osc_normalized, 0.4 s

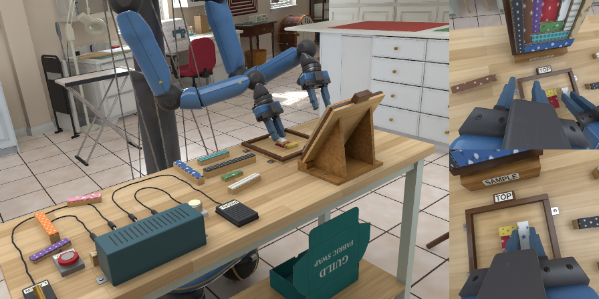R 469 79 61, 52 -12 -85, -23 -97 0, 23. L 569 210 155, 47 -32 -82, -56 -83 0, 37. Camera 1307 -1098 585, -64 68 -36, 74 66 -8

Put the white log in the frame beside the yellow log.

[-0.001, -0.006, -0.114, 0.000, 0.000, 0.000, 0.98, 0.000, 0.000, 0.000, 0.000, 0.000, 0.000, 0.21]
